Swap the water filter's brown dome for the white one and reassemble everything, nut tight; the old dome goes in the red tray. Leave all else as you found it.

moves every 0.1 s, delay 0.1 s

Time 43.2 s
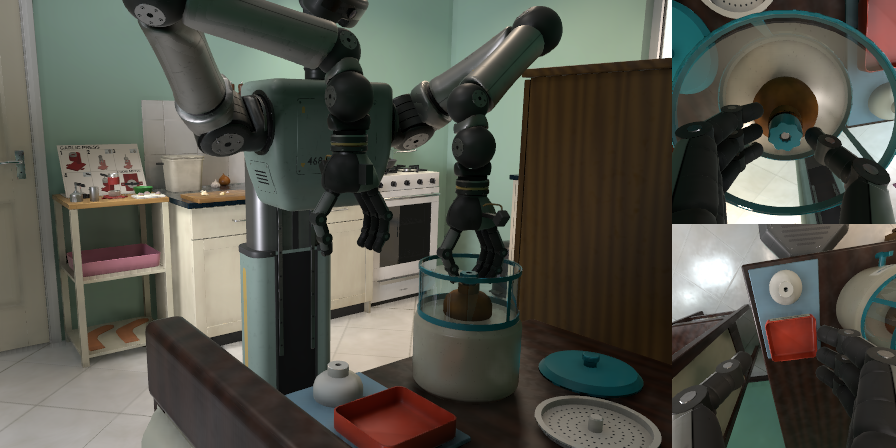C510 R507549478500600500585500553065t500458645i523540646m500540646r477540646e437454466 L563570509500600500403500477042t500531645i523471646m500471647r477472646e603455557

L500499501500555500500
L500499502500554500500
L499499501500542500500
L499499501500520500500
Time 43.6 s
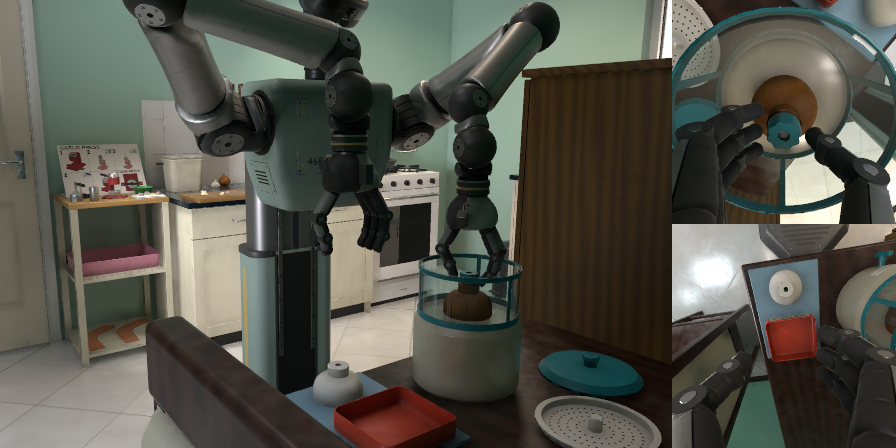C510 R507549478500600500585500553065t500458645i523540646m500540646r477540646e437454466 L563570509500600500416500554042t500531645i523471646m500471647r477472646e601453557

hold
L500500501
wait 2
L500499501t500499500i500501500m500502499r500501500
L500499501500499500500t500495500i500505500m500506499r500504500
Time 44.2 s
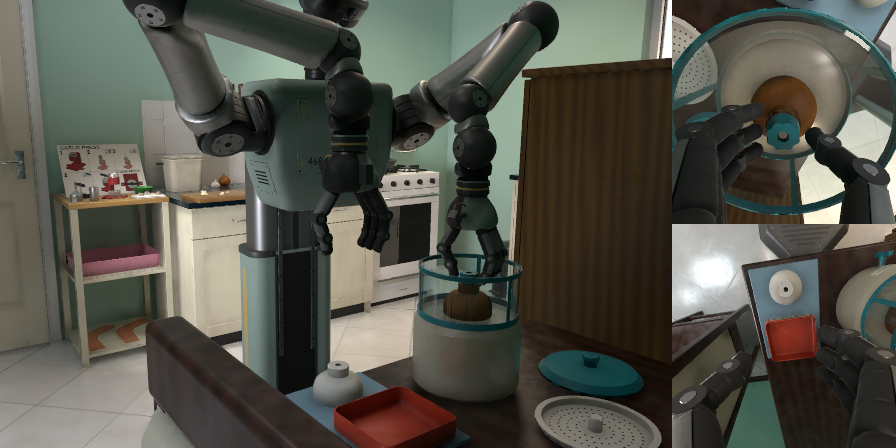C510 R507549478500600500585500553065t500458645i523540646m500540646r477540646e437454466 L563570509500600500421500562042t500531645i523471646m500471647r477472646e601452557

Lt500492500i500508500m500509500r500508500
L500499501500499500500t500496500i500503500m500502500r500502500
Lt500496499i500501500m500501500r500501500
L499500501500497500500t500492497i500502499m500503499r500502499
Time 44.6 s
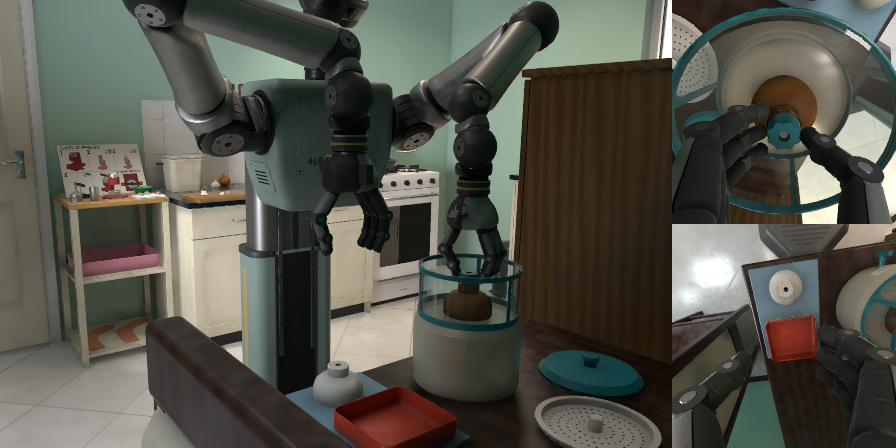C510 R507549478500600500585500553065t500458645i523540646m500540646r477540646e437454466 L563570509500600500420500561032t500525645i523477646m500476647r477477646e601452557

L499500501499488500500t500491497i500503499m500504499r500503499
L500499501499476500500t500497499i500501500m500502499r500501500
L500499501500462500500t500496499i500502500m500505499r500502500e503504499
L500499500500452500500t500494499i500502500m500506499r500502500
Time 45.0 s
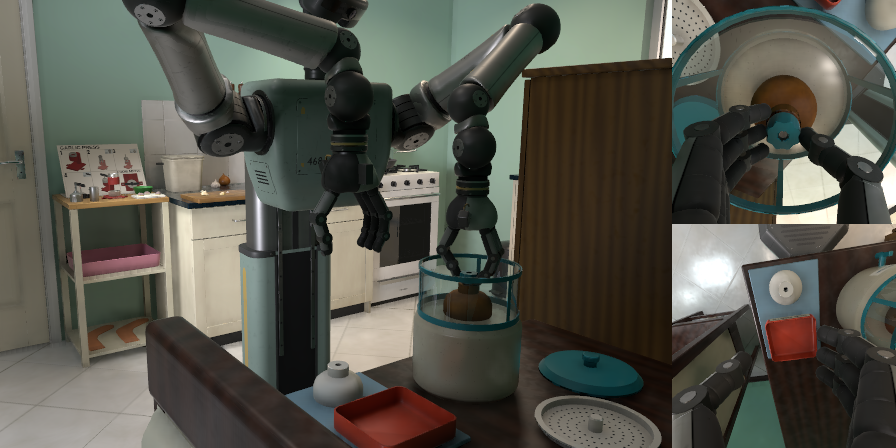C510 R507549479500600500585500553065t500458645i523540646m500540646r477540646e437454466 L563570509500600500407500538029t500523644i523478646m500476646r477478646e602453557

L500499500500447500500t500492498i500503499r500503499
L500499500499445500500t500490497i500503499m500506499r500503499
L501499500499445500500t500488496i500503499r500503499e505508499
L502499500500446500500t500487495i500503499m500507498r500503499
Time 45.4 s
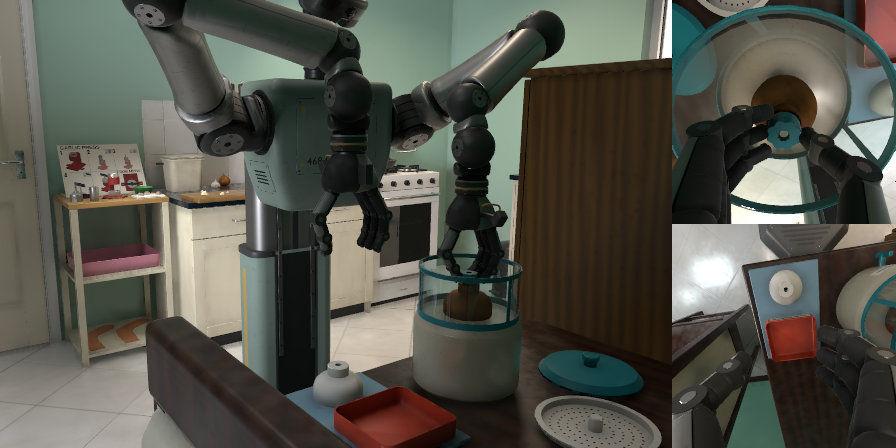C510 R507549478500600500585500553065t500458645i523540646m500540646r477540646e437454466 L562570509500600500408500460028t500523644i523481645m500477646r477481645e604457557

L502499501500445500500
L503499501500446500500t500485495i500503500m500509498r500503500e505508500
L503499502500446500500
L503499503500445499500
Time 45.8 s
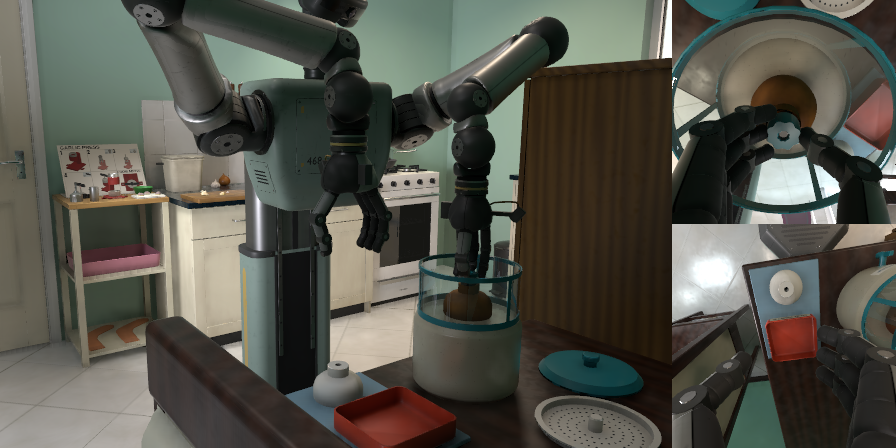C510 R507550478500600500585500553065t500458645i523540646m500540646r477540646e437453466 L562570509500600500466500406027t500522644i523484644m500477646r477484644e606460557

L503500503500444499500e504507500
L503500504500445500500
L503499505500445500500
L503500505500445500500e505507500
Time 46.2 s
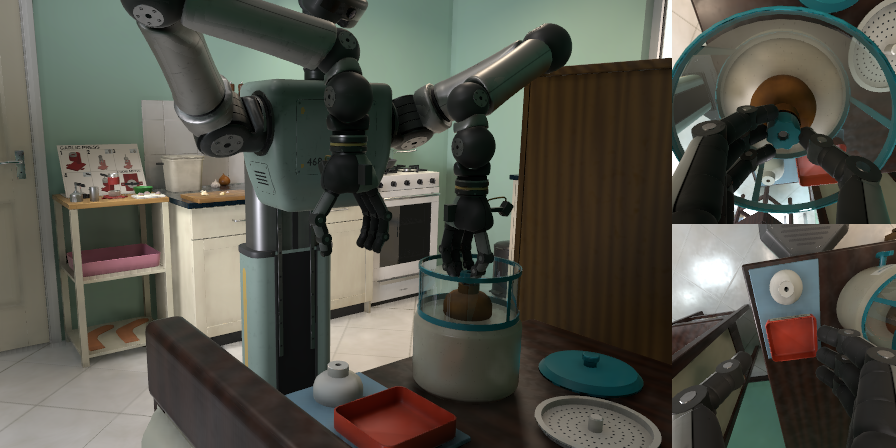C510 R507550478500600500585500553065t500458645i523540646m500540646r477540646e437454466 L562570508500600500547500412027t500522644i523485645m500477647r477485644e608463557

L502500506500446500500e504506500
L501500506500446500500m500510497e504508500
L501500506500445500500e504509500
L500500506500445500500t500487496e503508499
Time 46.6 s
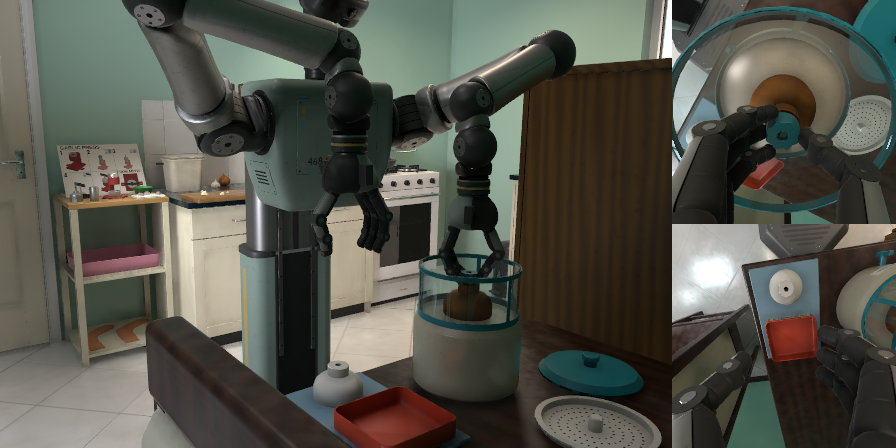C510 R507550478500600500585500553065t500458645i523540646m500540646r477540646e437454466 L563570508500600499597500474027t500522644i523486645m500477647r477485644e610466557

L499500506501445500500e503508498
L498500506501446500500e503508498
L498500506500446500500e503508499
L497500505500446501500e503507499
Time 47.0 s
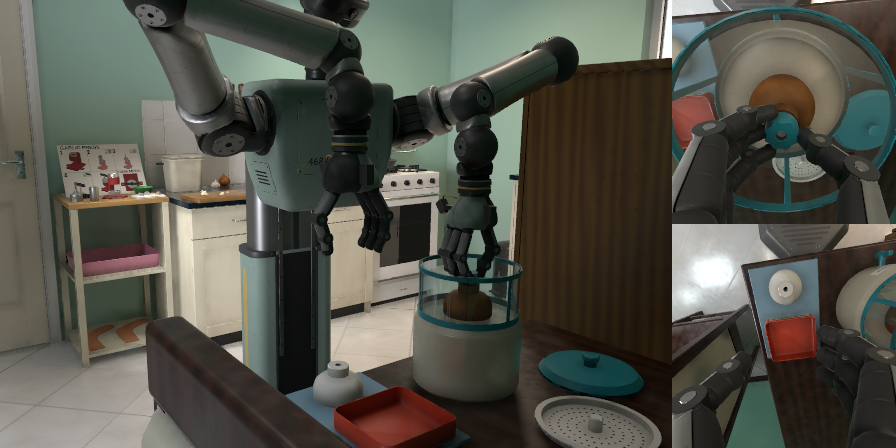C510 R507549478500600500585500553065t500458645i523540646m500540646r477540646e437454466 L564569508501600500584500554027t500520644i523485645m500476647r477485644e612469557

L497500504500446501500m500513497e498499498
L497500503500450500500e496495498
L496500502500469500500t500487496i500503499m500515496r500502500
hold
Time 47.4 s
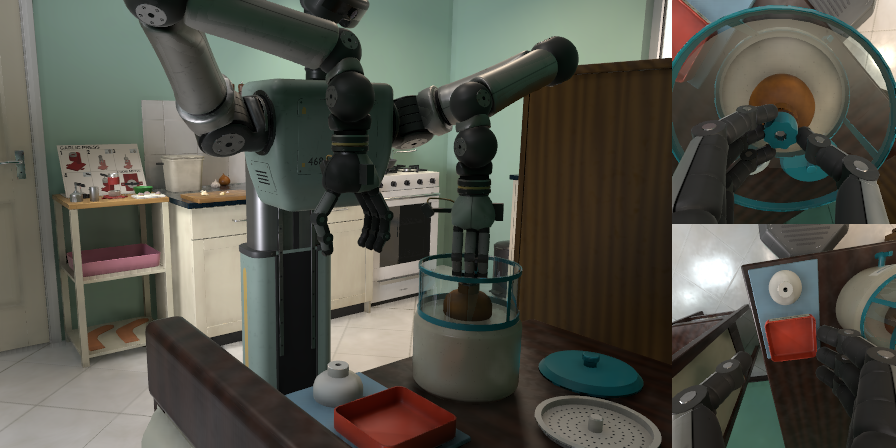C510 R507549479500600500584500553065t500458645i523540646m500540646r477540646e437454466 L564569509501600499525500597027t500520644i523485645m500475647r477486644e612469557

L497500501501498501500
hold
hold
L496500501500501500500t500491497m500512497
L496500501500502500500t500497499i500501500m500504499
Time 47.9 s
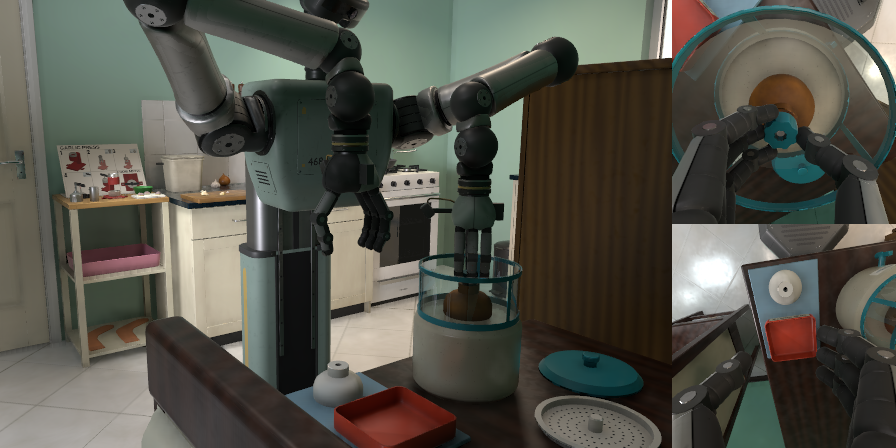C510 R507549479500600500585500553065t500458645i523540646m500540646r477540646e437454466 L564569509500600500520500598027t500520644i523486645m500475647r477487644e612469557

Lt500501500i500499500m500499500
L497500501500503501500r500499500
L497500501500513500500i500499500m500499500r500498500
L497500501500525500500t500501500i500498500
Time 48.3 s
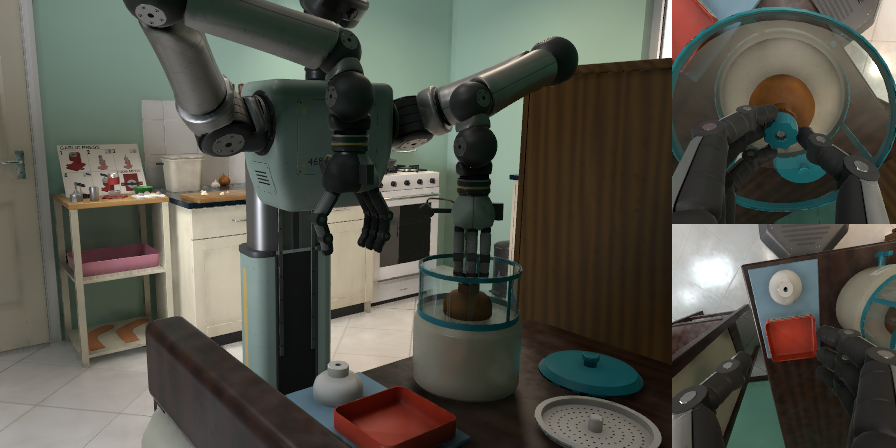C510 R507549478500600500585500553065t500458645i523540646m500540646r477540646e437454466 L564569509500600500522500597030t500521645i523485645m500473647r477487644e612469557

L498500501500538500500t500503500i500496500m500498500r500496500e497494499
L499499501501548500500t500508500i500491501m500494500r500490501
L500499501501553500500t500509500i500489501r500488502
L500500500500554500500t500506500i500491501m500497499r500490501e496493500
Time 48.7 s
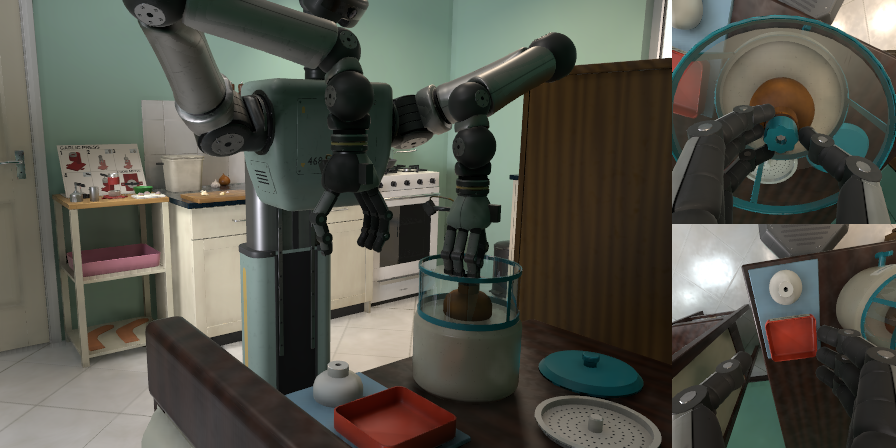C510 R507549478500600500585500553065t500458645i523540646m500540646r477540646e437453466 L563569509500600500570500572036t500524645i523481645m500471647r477482645e611467557

L500500501500554500500m500501500r500493501
L499499501500555500500i500497501m500502500
L499499501500554500500m500503500e495493499
L499499501500554500500
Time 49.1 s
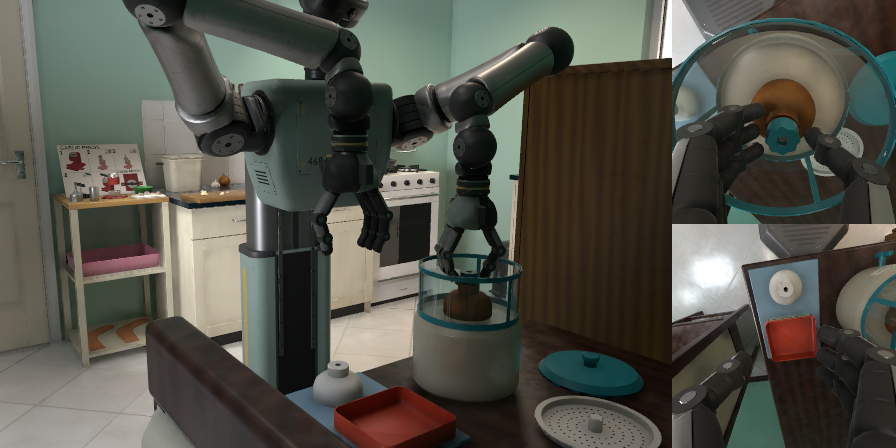C510 R507549478500600500585500553065t500458645i523540646m500540646r477540646e437454466 L563570509500600500600500498043t500530645i523472646m500469647r477472646e609464557

L500499501500554499500
L500499501500554499500e495492499
L500499501500554500500
L499499501500554500500e494492499
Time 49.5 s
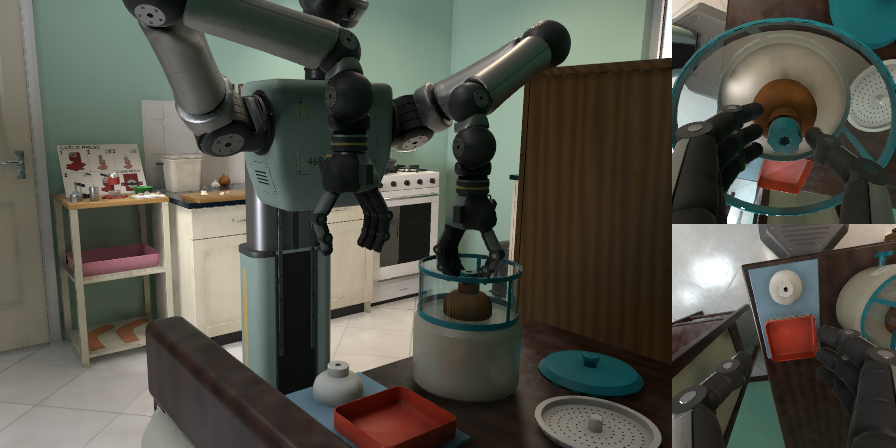C510 R507549478500600500585500553065t500458645i523540646m500540646r477540646e437454466 L563570509501600500566500425042t500530645i523471647m500471647r477471646e607461557

L499500501500554500500
L500499501500554500500
L500499501500554500500e493492499
L500499501500554499500
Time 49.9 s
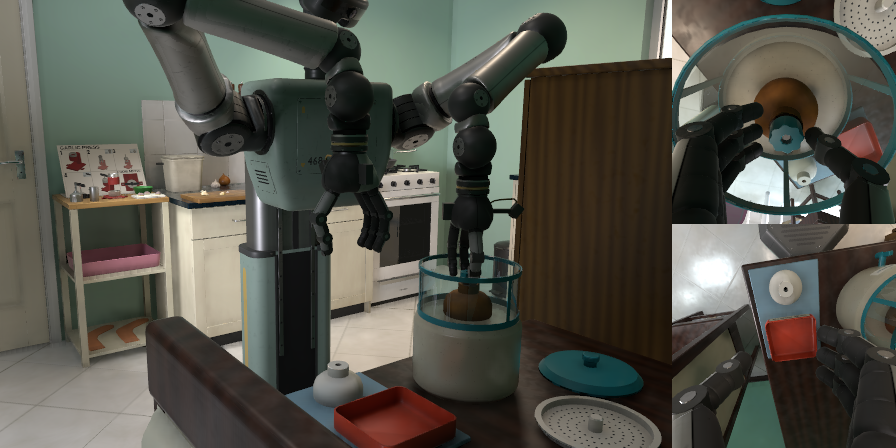C510 R507549478500600500585500553065t500458645i523540646m500540646r477540646e437453466 L563570509500600500490500400042t500530645i523471647m500471647r477471646e605458557

L499499501500554499500
L499500501501555500500
L500499501500554500500e501503500
L500499501500553500500
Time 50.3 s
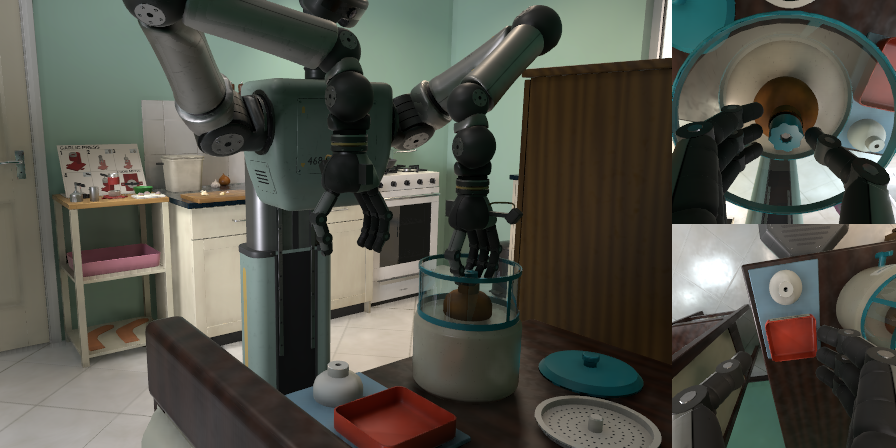C510 R507549478500600500585500553065t500458645i523540646m500540646r477540646e437453466 L563570509500600500420501440042t500530645i523471647m500471647r477471646e602454557

L500500502500554500500
L500499501500554500500e502502499
L499499501500555500500
L499500501500551500500
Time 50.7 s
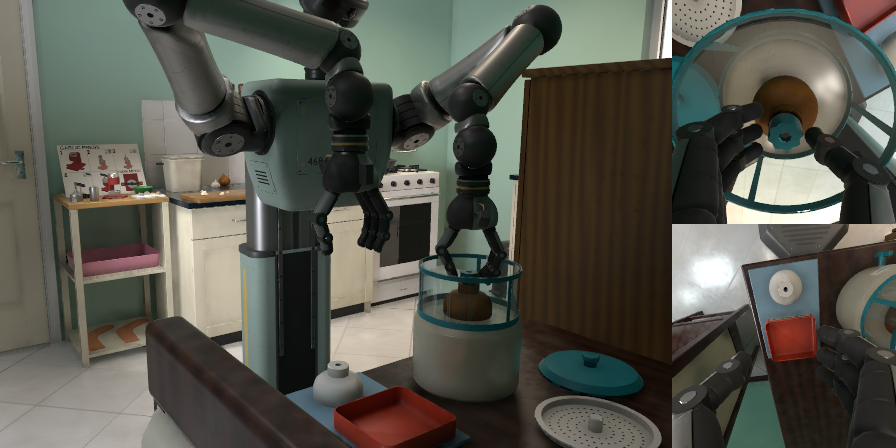C510 R507549478500600500585500553065t500458645i523540646m500540646r477540646e437453466 L563569509500600500402500518042t500530645i523471647m500471647r477471646e603454557

L500499501500532499500
hold
L500499501500501500500
hold
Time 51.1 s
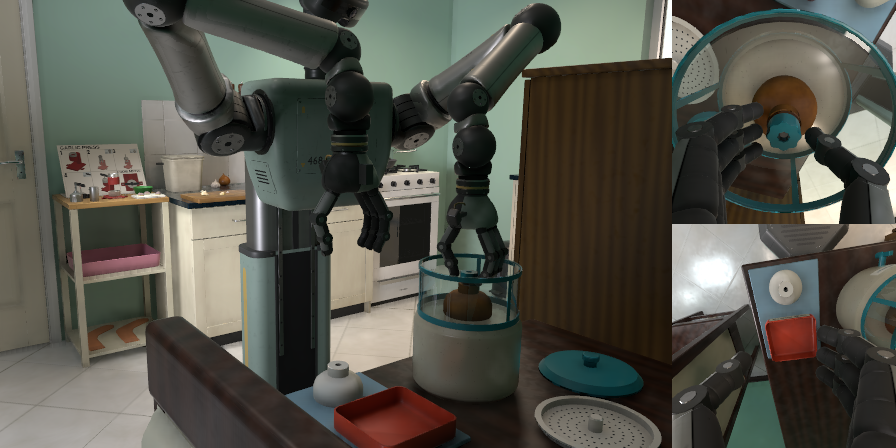C510 R507549478500600500585500553065t500458645i523540646m500540646r477540646e437453465 L563569509501600500421501562042t500530645i523471647m500471647r477471646e602453557

Lt500499500i500502500m500502500r500501500
L499500501t500495500i500505500m500505500r500504500
L499500501500499500500t500492500i500508500m500508500r500508500
Lt500495500i500505500m500505500r500509500
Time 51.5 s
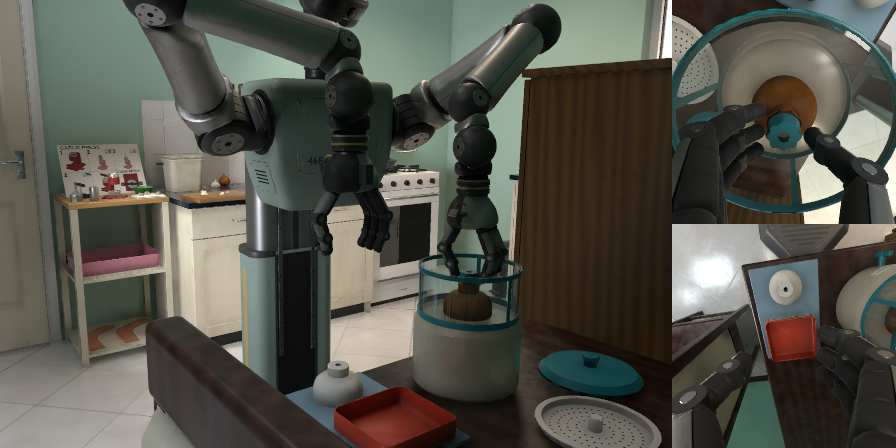C510 R507549478500600500585500553065t500458645i523540646m500540646r477540646e437453465 L563570509500600500421500561036t500528645i523474647m500474647r477474646e602453557

L500499501500499500500t500495500i500505500m500505500r500504500
Lt500495500i500504500m500501500r500504500
L499499501500497500500t500499500i500501500r500499500
L499499501500488500500t500494498i500502499m500504499r500502500
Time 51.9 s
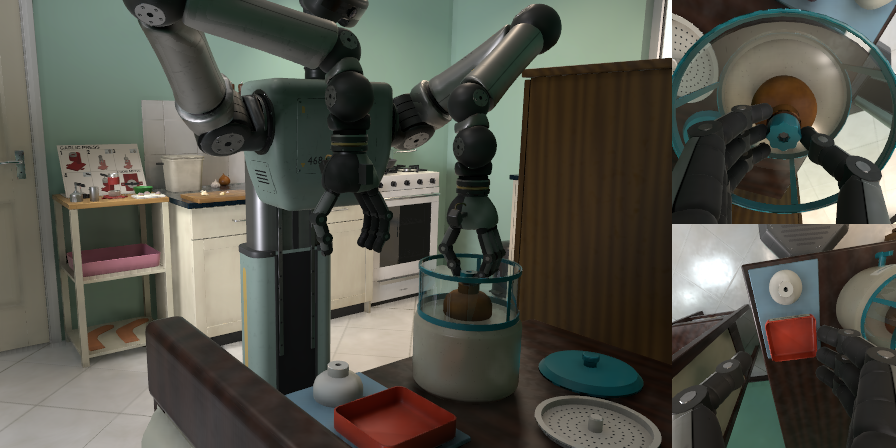C510 R507549478500600500585500553065t500458645i523540646m500540646r477540646e437453465 L563570509500600500420500560029t500523645i523480647m500477647r477480646e602454557

L500499501500476500500t500489496i500504498m500508498r500505499
L500499501499462500500t500485495i500506498m500510497r500507498
L500499501499452500500
L501499501500447500500t500485495i500505499m500512497r500505499
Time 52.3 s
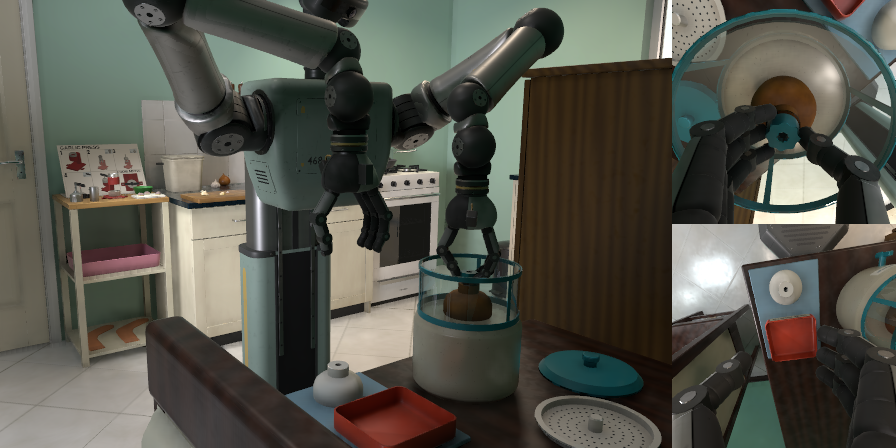C510 R507549478500600500585500553065t500458645i523540646m500540646r477540646e437453465 L563570509500600500402500520026t500521644i523485645m500477647r477485645e604455557

L502499501500445500500e504507500
L502499501500445500500
L502499502500446500500
L502499502499445500500t500486495
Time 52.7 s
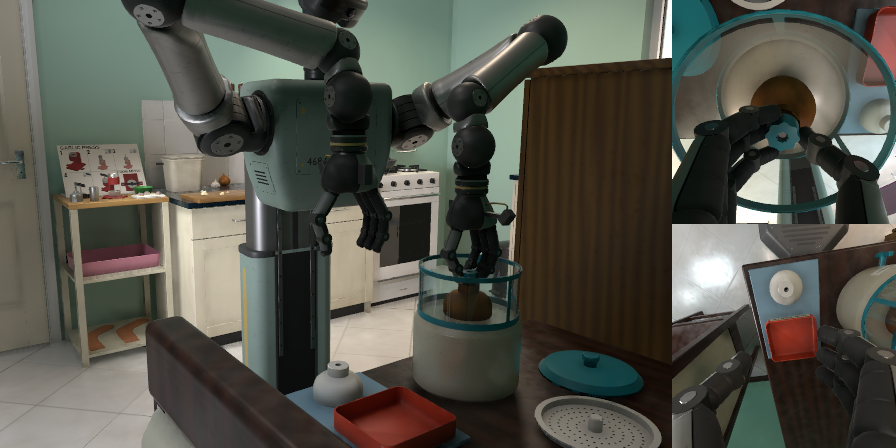C510 R507549478500600500585500553065t500458645i523540646m500540646r477540646e437454466 L562569509500600500418500442026t500521644i523488644m500477647r477489644e606459557

L502499503499445500500t500487496e504507500
L502500503500445500500t500488496i500500501m500511497r500499500
L502500503500446500500
L502500504500446500500t500488496i500499500m500510497e504508500
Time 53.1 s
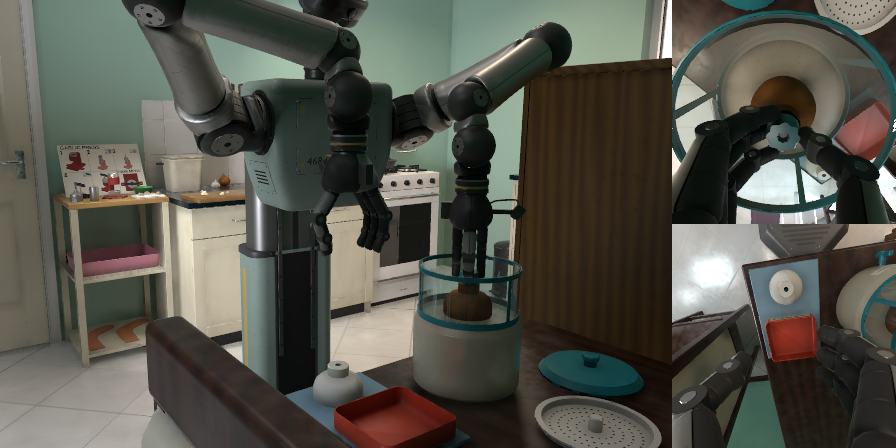C510 R507549478500600500585500553065t500458645i523540646m500540646r477540646e437453466 L563569508500600500487500401026t500522645i523488645m500478647r477489644e608462557

L502500504500446500500t500489497m500509498r500499501e503506500
L501500504500446500500t500490497i500499500r500498501e504507499
L501500504500445500500e504508499
L501500504500446500500e504508499
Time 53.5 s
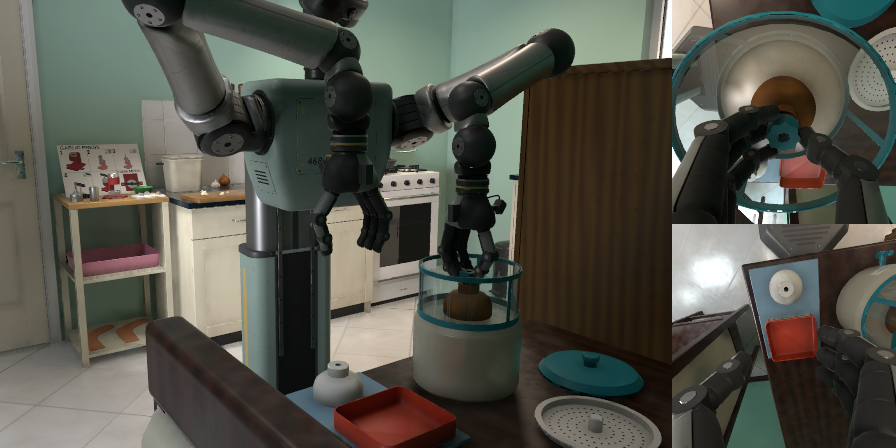C510 R507549478500600500585500553065t500458645i523540646m500540646r477540646e437453466 L563569508500600499564499423027t500522645i523487645m500478647r477487645e610465557

L501500505500446500500m500508498e504508500
L500500505500446501500t500490497i500499500e504507501
L500500504500446501500t500491497
L500500504501446500500
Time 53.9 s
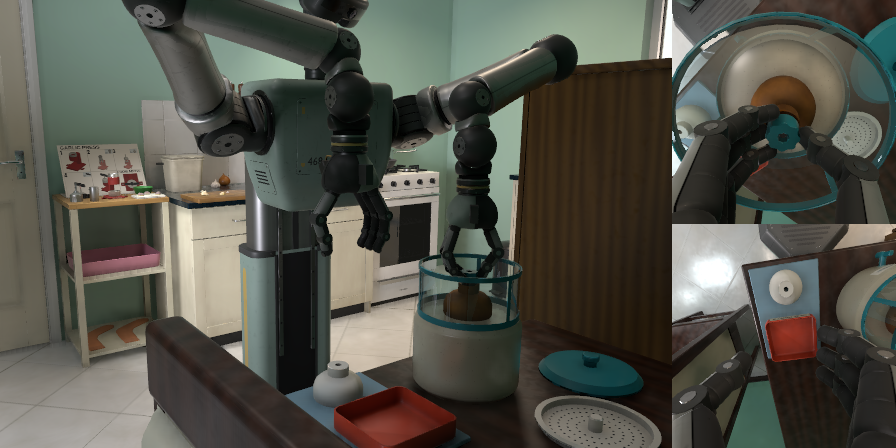C510 R507549478500600500585500553065t500458645i523540646m500540646r477540646e437454466 L563569508500600499600500495027t500522645i523486645m500477647r477487645e611468557

L499500504501446500500e499501498
L499500504500446500500e497494500
L498500504500446500500t500491497i500501500m500511497r500501500e500498500
L498500503500446500500e502505498
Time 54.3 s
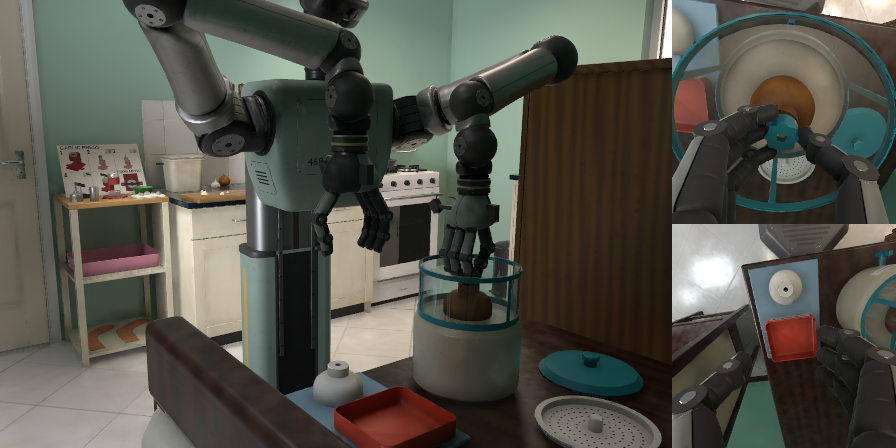C510 R507549478500600500585500553065t500458645i523540646m500540646r477540646e437454466 L564569509501600500572500570027t500521645i523486645m500476647r477487645e611469557

L498500502500450500500
L498500502500469500500
L499500502500489500500
Lt500492498m500510498
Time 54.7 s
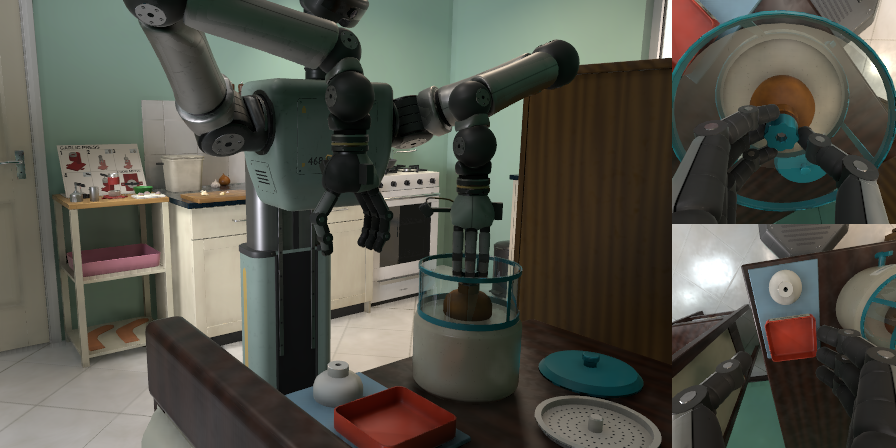C510 R507549478500600500585500553065t500458645i523540646m500540646r477540646e437453466 L563569509501600500521500598027t500521645i523486645m500476647r477487645e612471557

Lt500493498r500499500
Lt500495498m500507498
L498500501500501500500t500498499m500503499r500499500
Lt500501500m500501500
L499500501500501501500i500499500m500499500
L499500501500503501500t500501500i500498500r500499500
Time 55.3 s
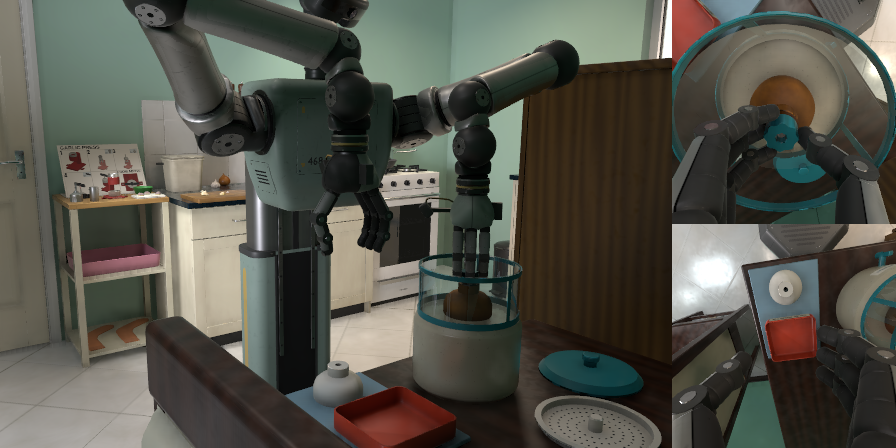C510 R507549478500600500585500553065t500458645i523540646m500540646r477540646e437454466 L563569509501600500521500598028t500521645i523486645m500475647r477487645e612471557

L499499501500512500500t500501500m500499500
L499499501500523499500t500503500i500496500m500497500r500497500
L500499501500536499500t500507500i500491501m500494500r500490501e496493499
L500499501500547500500t500508500i500488501m500494499r500487501
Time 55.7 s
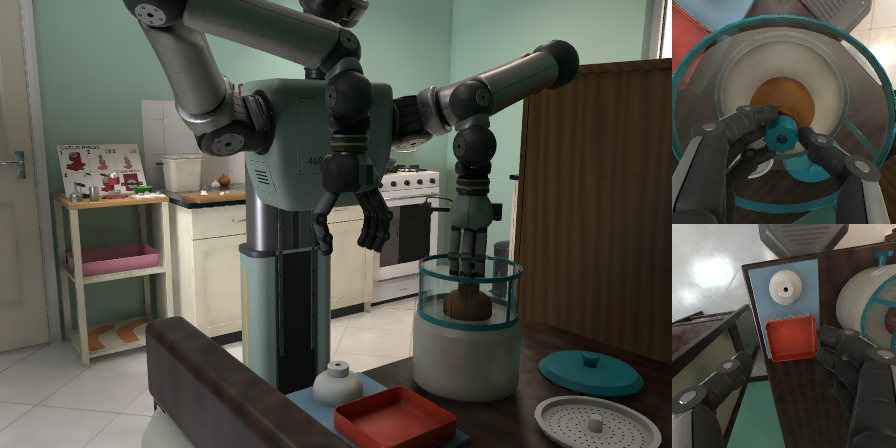C510 R507549478500600500585500553065t500458645i523540646m500540646r477540646e437454466 L563569509500600500539500592032t500523645i523484645m500473648r477485645e612471557

L500499501500551500500t500506500i500490501m500497499r500489501
L500500501500551500500m500500499e496493499
L500499501500551500500m500502500r500497500
L499499500500552500500m500502500r500498500
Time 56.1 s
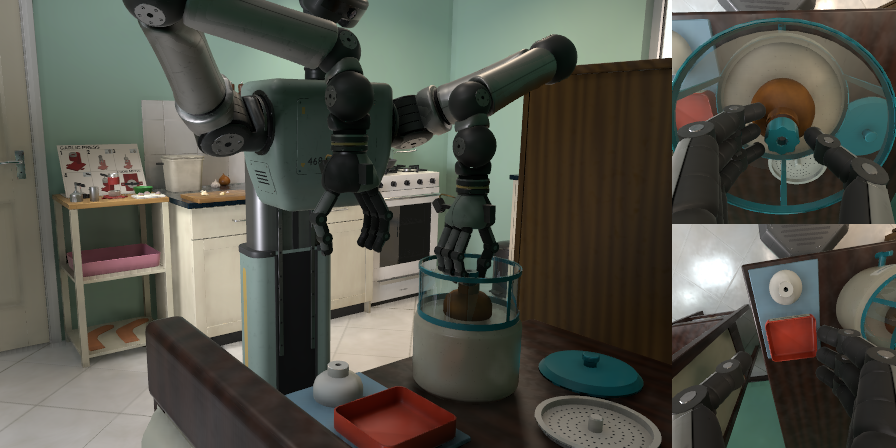C510 R507549478500600500585500553065t500458645i523540646m500540646r477540646e437453466 L563569509500600500591500541043t500530645i523473646m500469647r477473646e611467557

L500500501500553499500i500499500e495494498
L500499501500552499500
L499499501500552500500
L499500501501552500500e495493499
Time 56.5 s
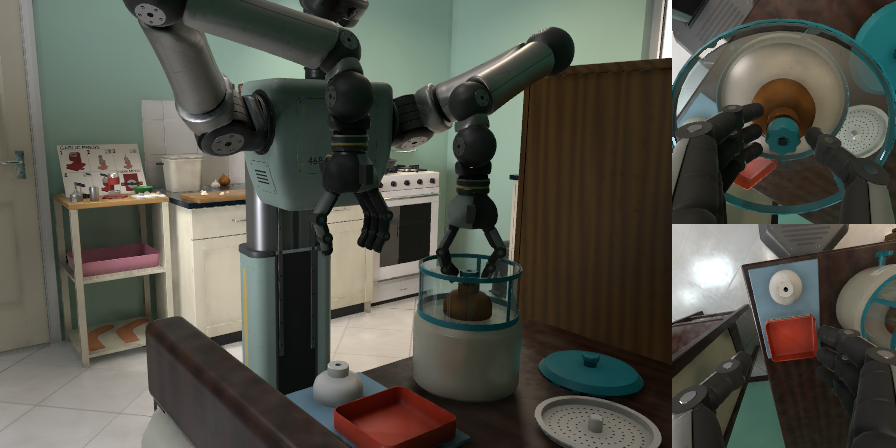C510 R507549478500600500585500553065t500458645i523540646m500540646r477540646e437453465 L563569509500600500593500464042t500530645i523472646m500470647r477471646e610464557

L500499501500552500500
L500498501500552499500
L499499501500551499500e494492498
L499499501500552500500
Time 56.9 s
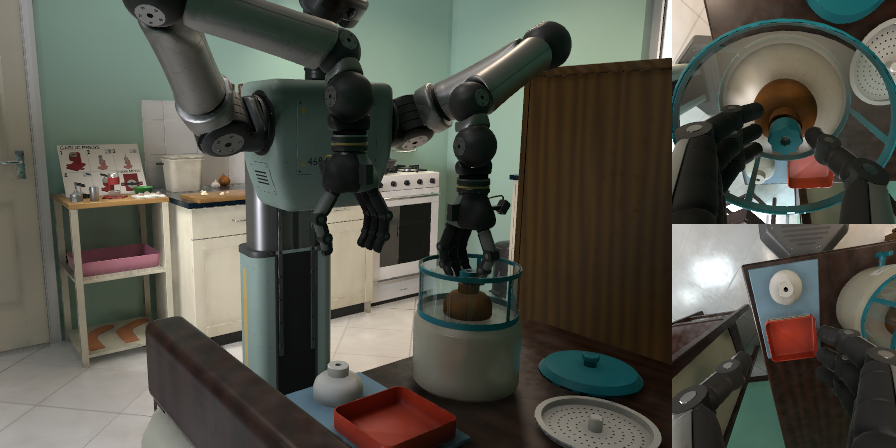C510 R507549478500600500585500553065t500458645i523540646m500540646r477540646e437454466 L563569509500600500540500408042t500530645i523472646m500470647r477471646e608461558

L500500501500552500500
L500500501500552500500e494493499
L500499501500552500500
L499499501500553500500
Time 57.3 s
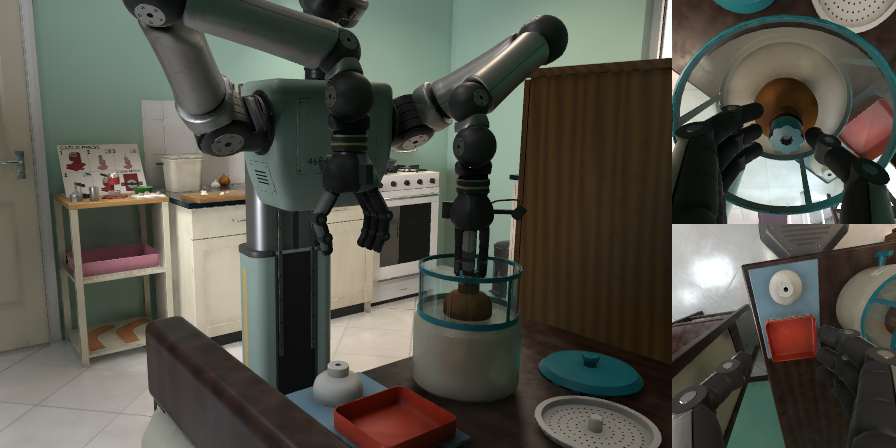C510 R507549478500600500585500553065t500458645i523540646m500540646r477540646e437454466 L563569509500600500463500407042t500530645i523472646m500470647r477471646e605458557

L499499501500552499500e493492498
L500499501500551499500
L500499501501552500500
L500499501501549500500e501503499
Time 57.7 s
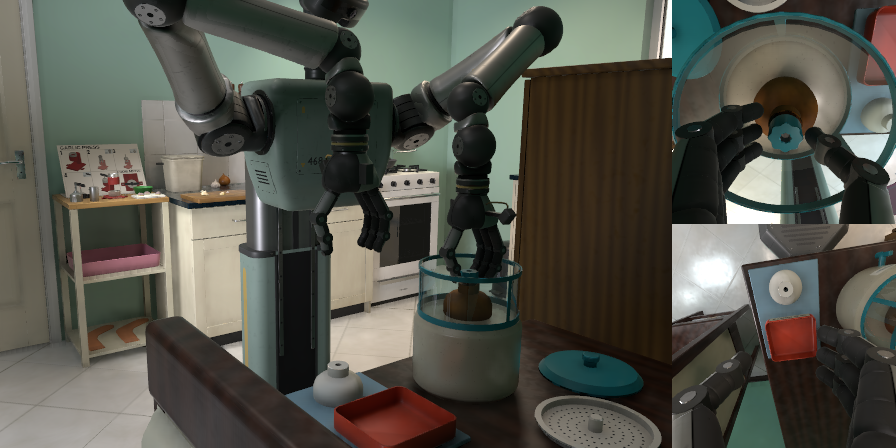C510 R507549478500600500585500553065t500458645i523540646m500540646r477540646e437453466 L563569509501600500408500462042t500530645i523472646m500470647r477471646e603454557

L500500501500530500500
hold
hold
L499499501500500500500
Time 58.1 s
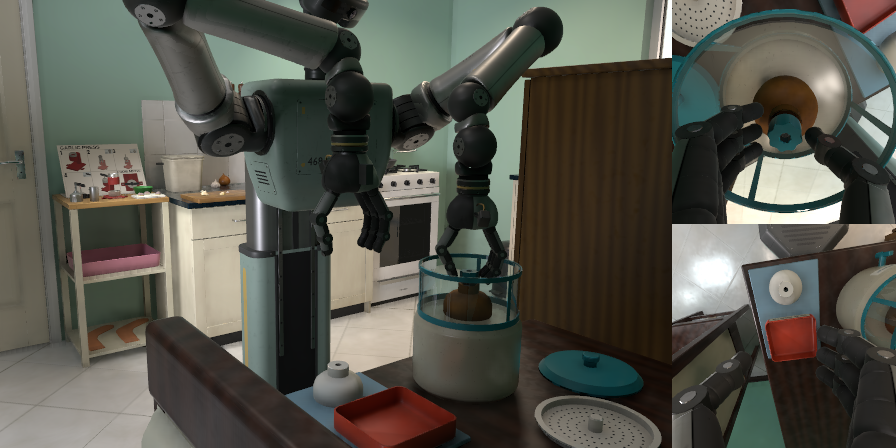C510 R507549478500600500585500553065t500458645i523540646m500540646r477540646e437454466 L563569509500600500400500507042t500530645i523472646m500470647r477471646e603455557

hold
Lt500498500i500501500m500502500r500502500
Lt500495500i500504500m500505500r500505500
L499499501t500491500i500508500m500509500r500508500
L499499501499499500500t500495500i500509500m500505500r500505500
L499498501t500495500i500504500m500505500r500505500
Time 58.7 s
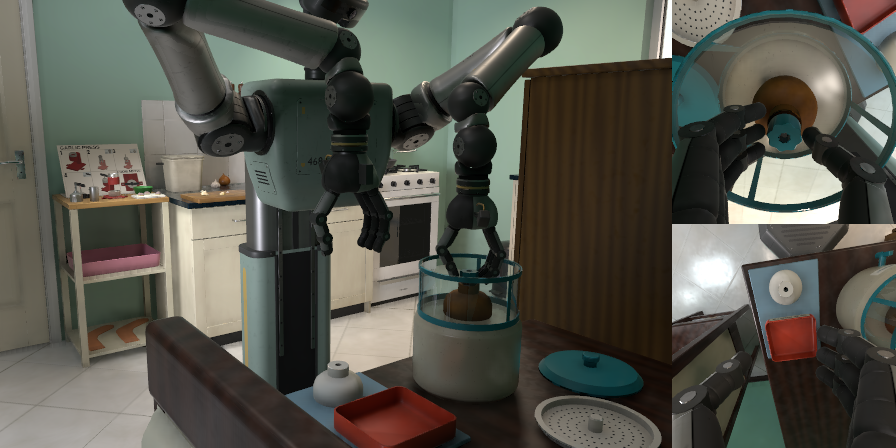C510 R507549478500600500585500553065t500458645i523540646m500540646r477540646e437454466 L563569509500600500400500507034t500526645i523475646m500475647r477475646e603455557

L499498501500499500500t500499500i500504500m500501500r500505500
L498499501500497500500t500494499i500501500m500504499r500502500
L499499501500488500500t500488496i500504499m500507498r500504499
L499499501500477500500t500484494i500505498m500511497r500505498
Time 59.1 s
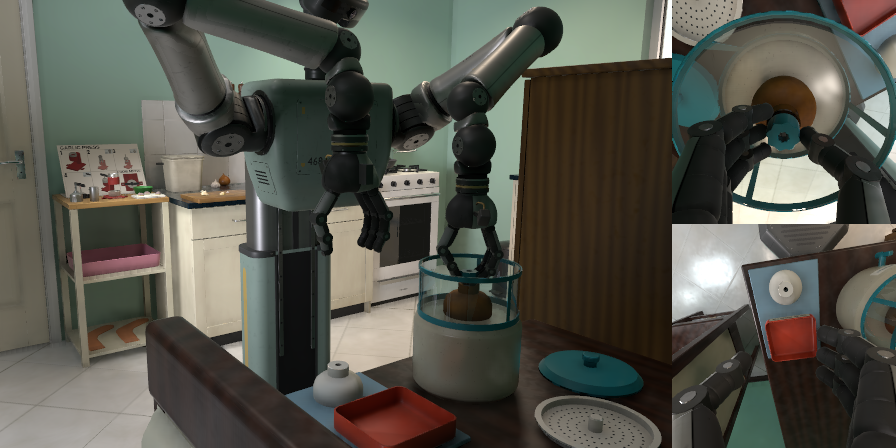C510 R507549478500600500585500553065t500458645i523540646m500540646r477540646e437454466 L563569509500600500400500504030t500523645i523481646m500476647r477481646e603455557

L500499501500464500500
L500499501500453500500t500485495i500505499m500514496r500505498
L501499502500449500500t500486495
L501499502500447500500e505507500
